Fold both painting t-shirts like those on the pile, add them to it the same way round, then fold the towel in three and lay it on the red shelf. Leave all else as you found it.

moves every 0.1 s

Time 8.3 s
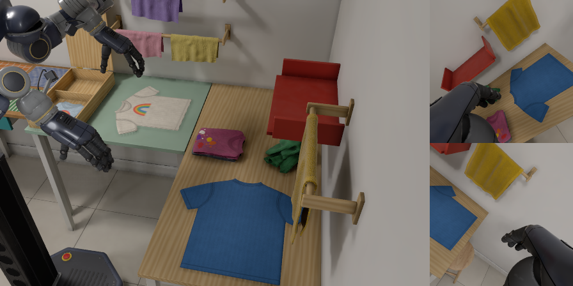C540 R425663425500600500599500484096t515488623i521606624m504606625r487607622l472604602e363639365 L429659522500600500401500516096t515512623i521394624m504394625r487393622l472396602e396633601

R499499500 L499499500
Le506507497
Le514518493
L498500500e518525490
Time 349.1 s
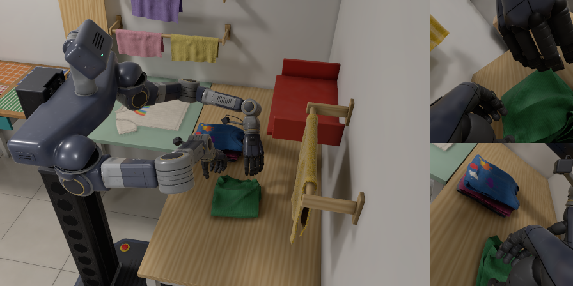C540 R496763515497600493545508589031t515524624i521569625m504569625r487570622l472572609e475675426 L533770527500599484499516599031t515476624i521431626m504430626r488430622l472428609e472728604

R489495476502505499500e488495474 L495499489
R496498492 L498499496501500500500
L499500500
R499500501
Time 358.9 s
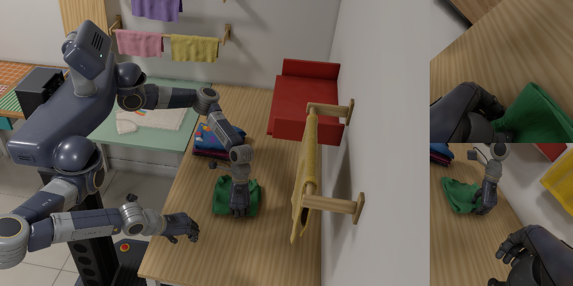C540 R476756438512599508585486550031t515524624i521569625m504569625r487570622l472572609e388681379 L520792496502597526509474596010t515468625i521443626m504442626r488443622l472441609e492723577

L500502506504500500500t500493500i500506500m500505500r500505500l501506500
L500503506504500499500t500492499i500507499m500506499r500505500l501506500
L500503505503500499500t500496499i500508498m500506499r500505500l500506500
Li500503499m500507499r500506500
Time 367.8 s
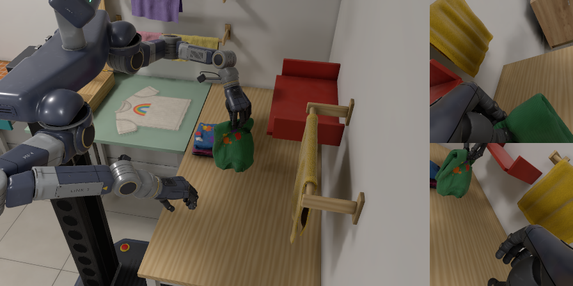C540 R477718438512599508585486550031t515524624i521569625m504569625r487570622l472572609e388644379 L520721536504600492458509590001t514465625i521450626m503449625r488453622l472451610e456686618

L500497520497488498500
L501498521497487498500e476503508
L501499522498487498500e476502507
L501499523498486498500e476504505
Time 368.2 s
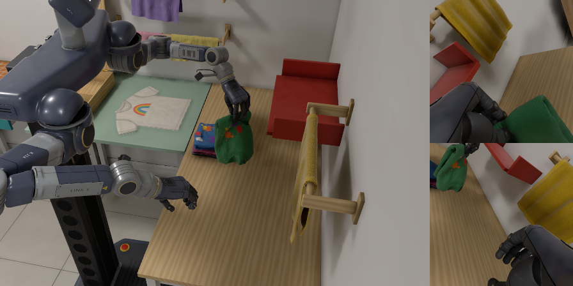C540 R477718438512599508585486550031t515524624i521569625m504569625r487570622l472572609e388644379 L521720545509599489442514580001t514465625i521450626m503448625r488453622l472451610e445687621

L502499523497485498500e476505504
L503499524498485497500e477505503
L504499524498485497500e478505502
L504500523498485497500e480505500
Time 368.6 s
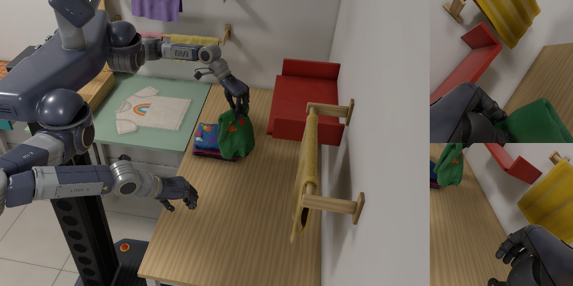C540 R477718438512599508585486550031t515524624i521569625m504569625r487570622l472572609e388644379 L523720556516598488425520563001t513465625i521450626m503448626r488453622l472451610e434690622

L505500523498485497500e483505499
L505499523498486497500
L505499523498486497500
L506499523498487497500
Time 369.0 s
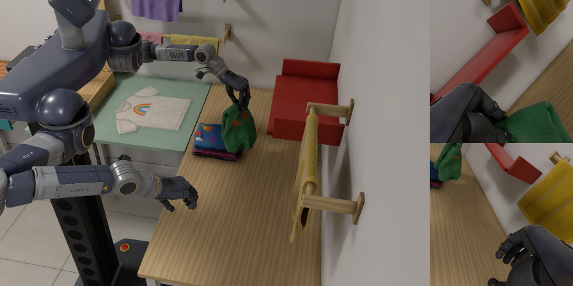C540 R477718438512599508585486550031t515524624i521569625m504569625r487570622l472572609e389644379 L526720566523597489414525545001t513464625i521450626m503448626r488453622l472451610e427693622

L506501523499488497500
L507501522499488497500
L508502521499489497500e494505497
L509504520500491497500
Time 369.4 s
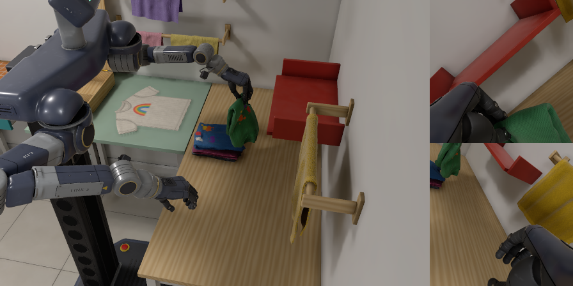C540 R477718438512599508585486550031t515524624i521569625m504569625r487570622l472572609e389644379 L530721576529595491409530529000t512464625i521450626m503448626r488453622l472451610e423696620

L510505519500492497500
L510505518499492497500
L510504517499492497500
L508504515500493498500
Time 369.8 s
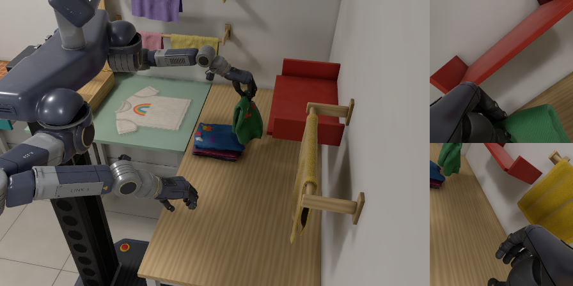C540 R477718438512599508585486550031t515524624i521569625m504569625r487570622l472572609e389644379 L535724584533594494408534518000t512464625i521450626m503448626r488453622l472451610e422700618

L505502509500496499500
hold
hold
hold
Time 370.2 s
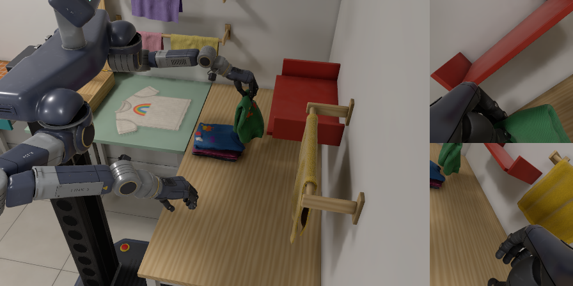C540 R477718438512599508585486550031t515524624i521569625m504569625r487570622l472572609e389644379 L537724586534594495407534516000t512464625i521450626m503448626r488453622l472451610e423701617

L498499500
hold
hold
hold
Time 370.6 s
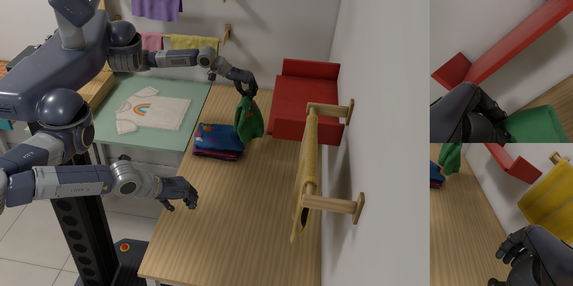C540 R477718438512599508585486550031t515524624i521569625m504569625r487570622l472572609e389644379 L536724586534594495407534516000t512464625i521450626m503448626r488453622l472451610e422701617

hold
hold
hold
hold
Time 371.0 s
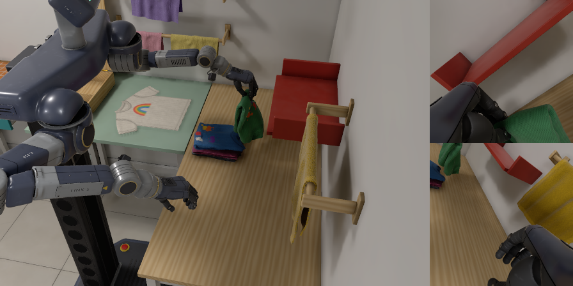C540 R477718438512599508585486550031t515524624i521569625m504569625r487570622l472572609e389644379 L536724586534594495407534516000t512464625i521450626m503448626r488453622l472451610e422701617

hold
hold
hold
hold
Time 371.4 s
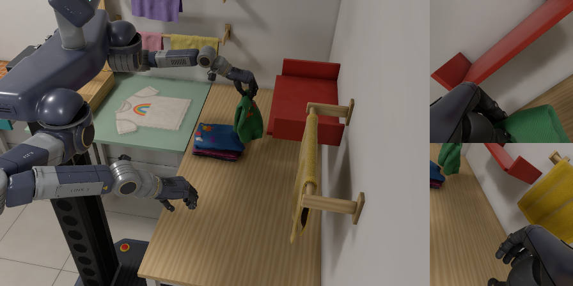C540 R477718438512599508585486550031t515524624i521569625m504569625r487570622l472572609e389644379 L536724586534594495407534516000t512464625i521450626m503448626r488453622l472451610e422701617

hold
hold
hold
hold
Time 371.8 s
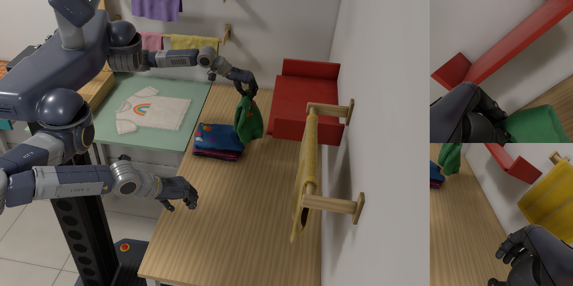C540 R477718438512599508585486550031t515524624i521569625m504569625r487570622l472572609e389644379 L536724586534594495407534516000t512464625i521450626m503448626r488453622l472451610e422701617

hold
hold
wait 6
Le502517489
Le503532479
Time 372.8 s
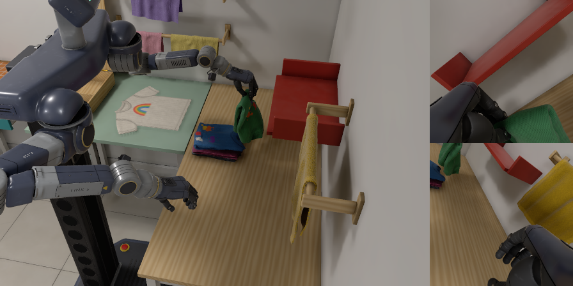C540 R477718438512599508585486550031t515524624i521569625m504569625r487570622l472572609e389644379 L536724586534594495407534516000t512464625i521450626m503448626r488453622l472451610e423704615

Le505533475
Le507530474
L499499499e508528473
Le509525472
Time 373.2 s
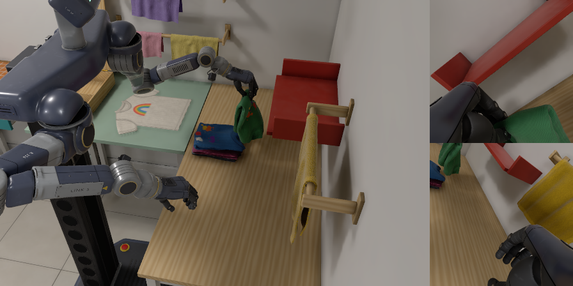C540 R477718438512599508585486550031t515524624i521569625m504569625r487570622l472572609e389644379 L536724585534594495407534516000t512464625i521450626m503448626r488453622l472451610e425717604

Le510522472
Le511520473
Le511517475
Le511514476
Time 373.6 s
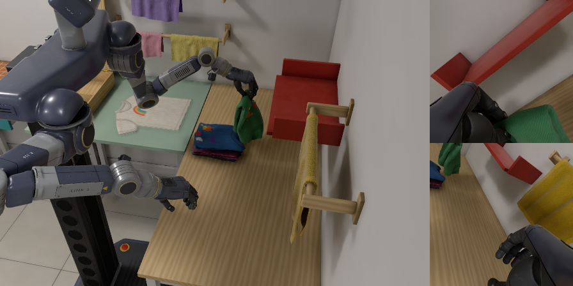C540 R477718438512599508585486550031t515524624i521569625m504569625r487570622l472572609e389644379 L536724585534594495407534516000t512464625i521450626m503448626r488453622l472451610e430726592

Le511512477
Le511510478
Le511508479
L500501500500499499500e508507482
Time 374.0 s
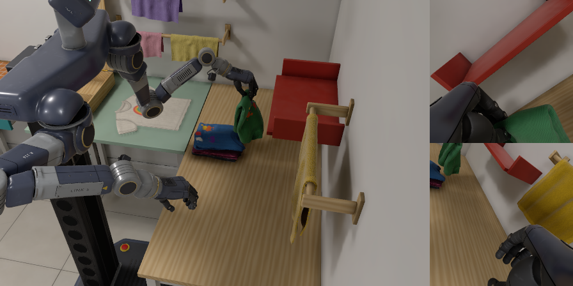C540 R477718438512599508585486550031t515524624i521569625m504569625r487570622l472572609e389644379 L537724585534594495407534516000t512464625i521450626m503448626r488453622l472451610e435731582

L502506500500499498500e502505487
L503509500500500498500e497504490
L503511501499500497500
L502512500499500497500
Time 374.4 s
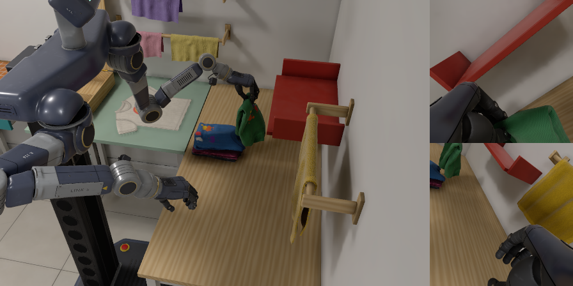C540 R477718438512599508585486550031t515524624i521569625m504569625r487570622l472572609e388644379 L538729585537593494409538515000t512464625i521450626m503448626r488453622l472451610e434733576

L501512500499500496500
L500512500499500496500
L499512501499499497500
L498514501500500497500
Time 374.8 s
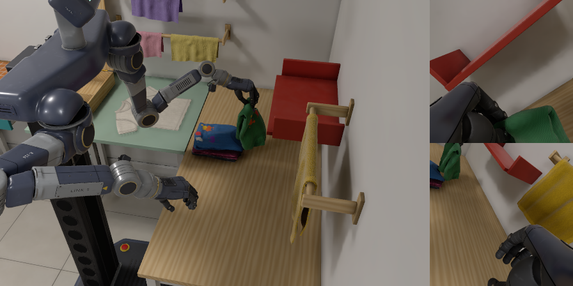C540 R477718438512599508585486550031t515524624i521569625m504569625r487570622l472572609e388644379 L539734585542591493410542514000t512464625i521450626m503448626r488453622l472451610e431735571

L495516501500500497500
L492516502499500497500
L489514502499500496500
L486512502500500496500
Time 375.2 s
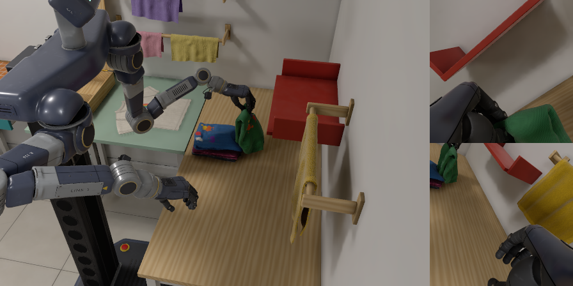C540 R477718438512599508585486550031t515524624i521569625m504569625r487570622l472572609e389644379 L535741586546588492413547514000t512464625i521450626m503448626r488453622l472451610e427736564

L483508503500500497500
L480505503499500498500
L477503504499500498500
L478503503500500498500
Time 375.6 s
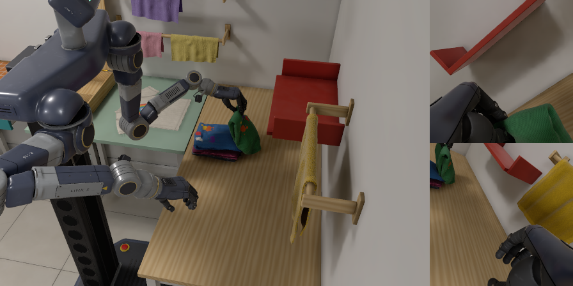C540 R477718438512599508585486550031t515524624i521569625m504569625r487570622l472572609e389644379 L527744587550586492415550513000t512464625i521450626m503448626r488453622l472451610e423737555

L487501502
hold
hold
L500500501
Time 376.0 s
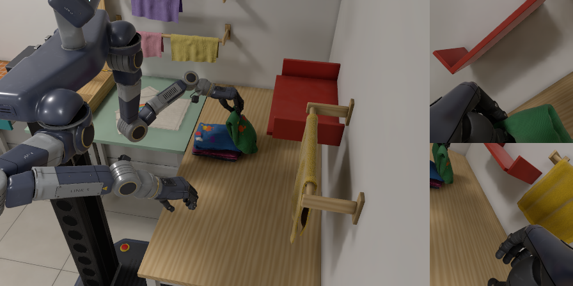C540 R477718438512599508585486550031t515524624i521569625m504569625r487570622l472572609e389644379 L525744588550586492415551514000t512464625i521450626m503448626r488453622l472451610e422737551

hold
hold
L499500501
hold
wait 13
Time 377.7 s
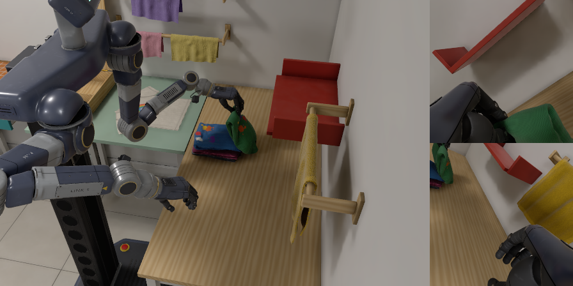C540 R477718438512599508585486550031t515524624i521569625m504569625r487570622l472572609e389644379 L525744588550586492415551514000t512464625i521450626m503448626r488453622l472451610e422737552

L489502502499500498500
L479505503499500497500
L475507504500500497500
L476508504500500498500
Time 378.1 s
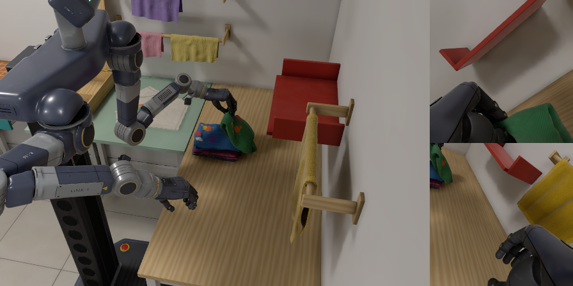C540 R477718438512599508585486550031t515524624i521569625m504569625r487570622l472572609e389644379 L517747589553584492417554513000t512464625i521450626m503447626r488453622l472451610e421737545

L477509504499500498500
L478510504499500498500
L479511504499500498500
L480512504500501498500
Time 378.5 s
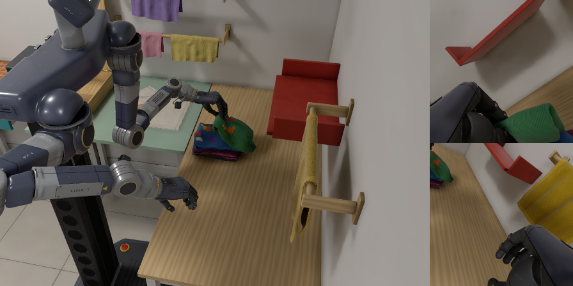C540 R477718438512599508585486550031t515524624i521569625m504569625r487570622l472572609e389644379 L508751590556582491419557513000t512464625i521450626m503447626r488453622l472451610e420735538

L481513504500501498500
L483514503499500498500
L484514503499500498500
L485514503500500498500e497499496
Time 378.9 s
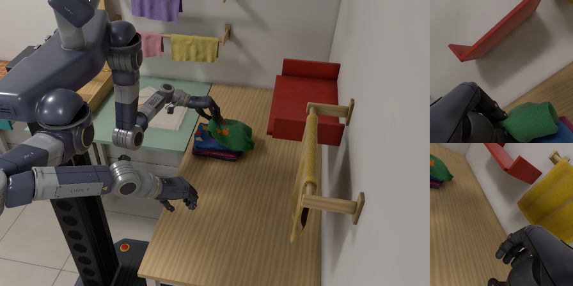C540 R477718438512599508585486550031t515524624i521569625m504569625r487570622l472572609e389644379 L501758592559580490421560513000t512464625i521450626m503447626r488453622l472451610e421735534

L486513502
L487512502499500499500
L488512503499500499500
L490511503
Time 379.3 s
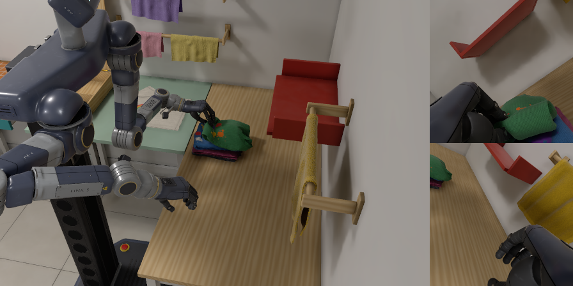C540 R477718438512599508585486550031t515524624i521569625m504569625r487570622l472572609e389644379 L496763592560579490422561512000t512464625i521450626m503447626r488453622l472451610e421734533

L490511502
L491511502
L492510502500500499500
L492509502
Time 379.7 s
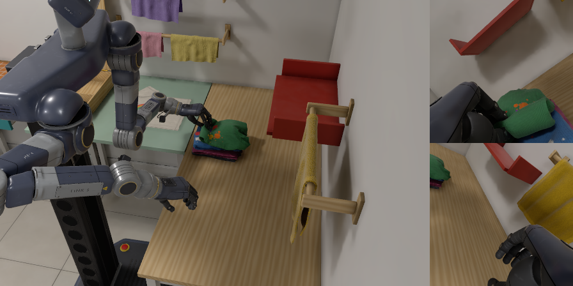C540 R477718438512599508585486550031t515524624i521569625m504569625r487570622l472572609e389644379 L492768593561579490422562512000t512464625i521450626m503447626r488453622l472451610e421734533

L492509501
L493509501
L495506502
hold
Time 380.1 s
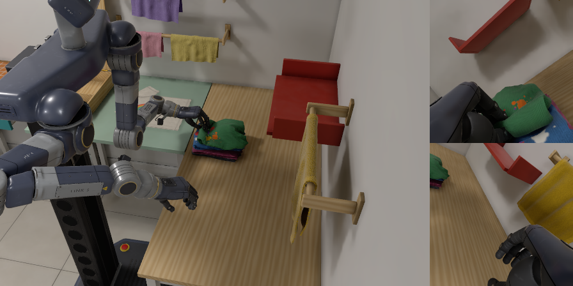C540 R477718438512599508585486550031t515524624i521569625m504569625r487570622l472572609e389644379 L490771593561579490422562512000t512464625i521450626m503447626r488453622l472451610e421734533

hold
L499499500
hold
hold
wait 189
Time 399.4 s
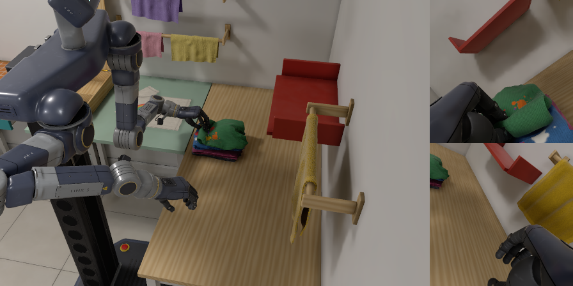C540 R477718438512599508585486550031t515524624i521569625m504569625r487570622l472572609e389644379 L490771593561579490422562512000t512464625i521450626m503447626r488453622l472451610e421734533

L498501501
L496502501
L495502502
L494502502500500501500
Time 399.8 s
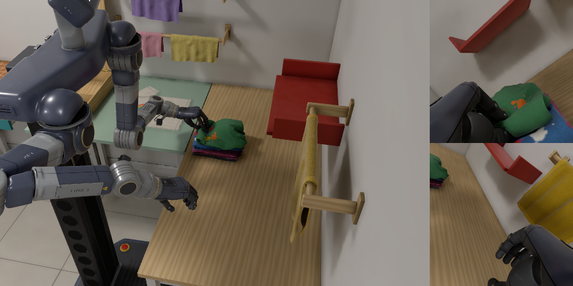C540 R477718438512599508585486550031t515524624i521569625m504569625r487570622l472572609e389644379 L489772594561579490422562512000t512464625i521450626m503447626r487453622l472451610e422734534

L495502502
L496501501500500501500e496500501
L497501501
hold
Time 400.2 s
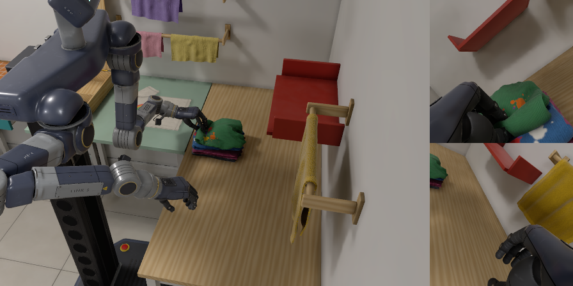C540 R477718438512599508585486550031t515524624i521569625m504569625r487570622l472572609e389644379 L488772594560580490421561513000t512464625i521450626m503447626r487453622l472451610e421734534

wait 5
L498500501
Lt506472487i499513494m502505496r499495500l499496500
L498500501501500501500t504493496i500495499m501492499r499487501l498484501
L498500501t503513500i500479501m501481500r499478501l499476501
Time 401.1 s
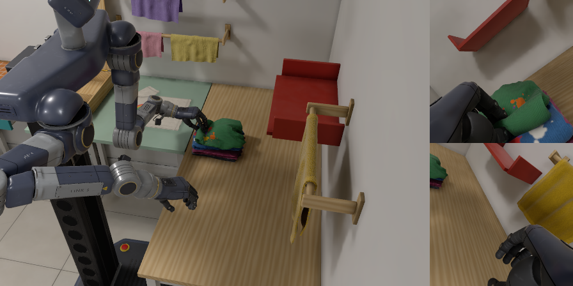C540 R477718438512599508585486550031t515524624i521569625m504569625r487570622l472572609e389644379 L487772594559580491421560513002t513462624i521447626m504444625r487448622l471445610e421734534

L497500501t502519500i500480500m501484499r500477501l501480500
L496501501t501522501i500481499m501486500r501486499l502488499
L496500501500500501500t500510500i500492499m500494500r501493499l502494499
L496500501t500502500i500498499l501497499
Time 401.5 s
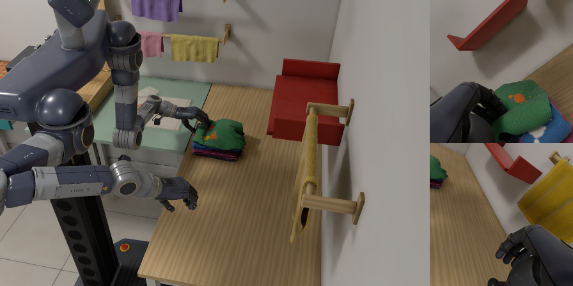C540 R477718438512599508585486550031t515524624i521569625m504569625r487570622l472572609e389644379 L486772594558581491420559513042t515482624i521425625m504426625r487427622l472424610e421734534

L495500501500500502500i500501500
L493500501500500503500
L492499501
L490499502500500502500
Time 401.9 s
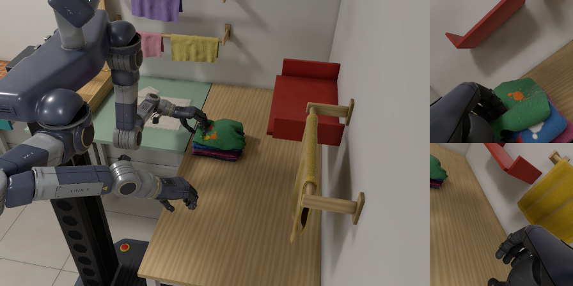C540 R477718438512599508585486550031t515524624i521569625m504569625r487570622l472572609e389644379 L484772594556582491419557513040t515481624i521426625m504426625r487425622l473423609e421734533

L489500503501500503500
L489500502501501503500
L488499502500501503500
L488498503500500503500
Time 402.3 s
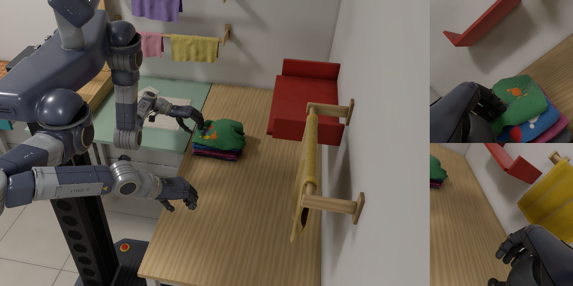C540 R477718438512599508585486550031t515524624i521569625m504569625r487570622l472572609e389644379 L479772595552585492416553514041t515481624i521426625m504426625r487425622l473423609e421734533

L488498503500500503500
L489499502500500503500
L491498502501500503500
L493497501501500503500
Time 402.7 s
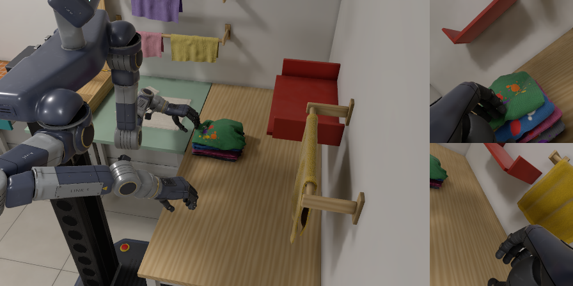C540 R477718438512599508585486550031t515524624i521569625m504569625r487570622l472572609e389644379 L474772596548587493414549515041t515481624i521426625m504426625r487425622l473423609e422734533

L494496501500501503500
L494494501500501503500
L495493502
L496493501500501502500
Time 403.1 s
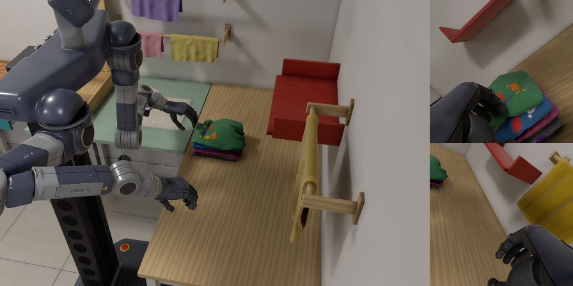C540 R477718438512599508585486550031t515524624i521569625m504569625r487570622l472572609e389644379 L472769596544589492412545515041t515481624i521426625m504426625r487425622l473423609e422734533

L497493501501501502500
L497494501500500502500
L498496500
hold
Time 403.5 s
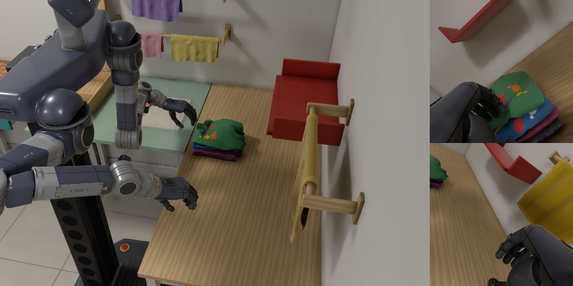C540 R477718438512599508585486550031t515524624i521569625m504569625r487570622l472572609e389644379 L471767597542591493411542516041t515481624i521426625m504426625r487425622l473423609e422734534

hold
hold
L501495505500500501500
L502490509501500502500
L503487512501500502500
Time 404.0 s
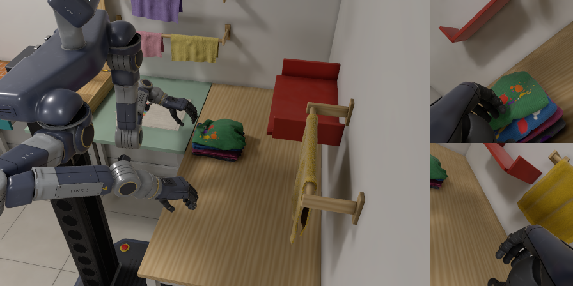C540 R477718438512599508585486550031t515524624i521569625m504569625r487570622l472572609e389644379 L471765598540591493410541516041t515481624i521426625m504426625r487425622l473423609e422735535

L504487513500499502500
L506488515500499503500
L508490517501499503500
L511493519501500502500
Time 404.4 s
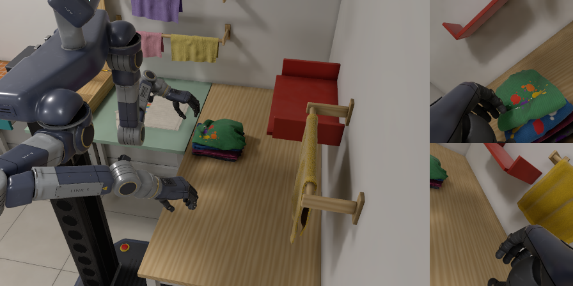C540 R477718438512599508585486550031t515524624i521569625m504569625r487570622l472572609e389644379 L474760605537593494408537516041t515481624i521426625m504426625r487425622l473423609e423736542

L513496519500500502500
L514497519500500503500
L515497518
L515498516500500502500
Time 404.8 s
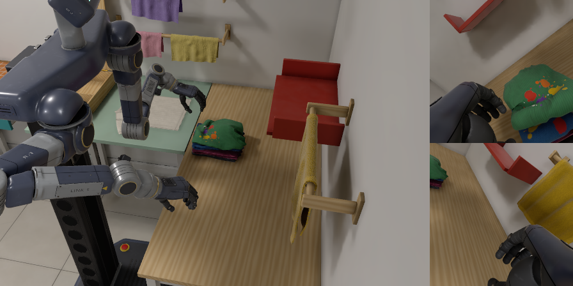C540 R477718438512599508585486550031t515524624i521569625m504569625r487570622l472572609e389644379 L481758613533594494407534516041t515481624i521426625m504426625r487425622l473423609e425737552

L514499514501499502500
L513499512501500501500
L510499510500500501500
L506499507
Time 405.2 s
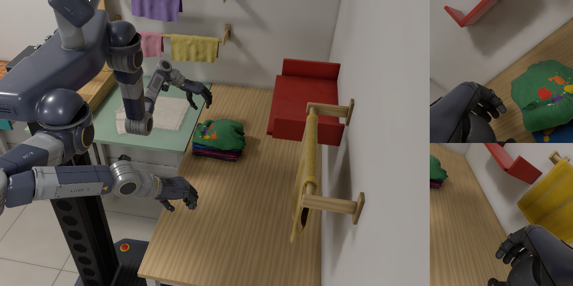C540 R477718438512599508585486550031t515524624i521569625m504569625r487570622l472572609e389644379 L487758618530595495406531516041t515481624i521426625m504426625r487425622l473423609e428737559

hold
hold
hold
hold
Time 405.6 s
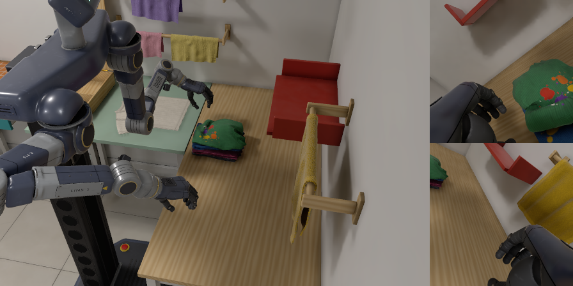C540 R477718438512599508585486550031t515524624i521569625m504569625r487570622l472572609e389644379 L487758619530595495406531516041t515481624i521426625m504426625r487425622l473423609e428737559

hold
L498499500
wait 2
L499500500
hold
L500500499
L503500496501500501500
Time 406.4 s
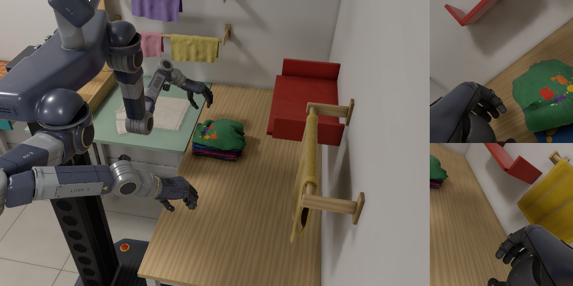C540 R477718438512599508585486550031t515524624i521569625m504569625r487570622l472572609e389644379 L487758618531595495406531516041t515481624i521426625m504426625r487425622l473423609e428737559

L507500493501500503500
L509501491500500503500
L511501490500500503500
L512503489501500504500
